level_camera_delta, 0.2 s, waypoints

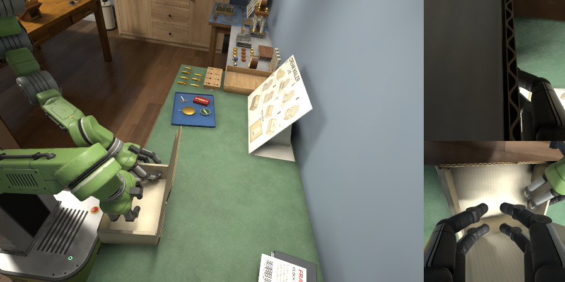R -147 554 309, 6 94 33, 2 -33 94, 16, tips 18 -16 147, 18 16 147, -18 16 147, -18 -16 147. L -117 646 474, 73 68 0, 1 0 100, 4, tips 18 10 144, 18 -10 143, -18 -10 144, -18 10 144. Base. Camera 1495, 8 70 71, 99 -12 0

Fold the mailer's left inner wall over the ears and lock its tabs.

R510500513502501501499t500500500i500500500m500500500r500500500 L517503524501503498496t500491496i500512494m500514493r500485493 B500500500
